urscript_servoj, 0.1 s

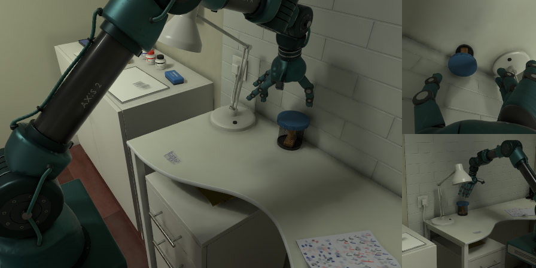R joints 2 40 76 -9 51 -115, 736 16 191, 23 9 -97, -52 85 -4, 113, tips 0 -66 145, 35 103 129, 12 65 147, -12 65 147, -35 102 129. Camera 47 -533 628, 47 68 -56, 82 -57 0
servoj([0.0317, 0.6937, 1.3273, -0.1599, 0.8886, -2.0154])
rq_move(26)
set_thumb([0.000, -0.066, 0.145])
set_index([0.035, 0.103, 0.129])
set_middle([0.012, 0.065, 0.147])
set_ring([-0.012, 0.065, 0.147])
set_little([-0.035, 0.102, 0.129])

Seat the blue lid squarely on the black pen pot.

servoj([0.0318, 0.6548, 1.3704, -0.1600, 0.8899, -2.0155])
rq_move(25)
set_thumb([0.000, -0.067, 0.145])
set_index([0.035, 0.103, 0.128])
set_ring([-0.012, 0.064, 0.147])
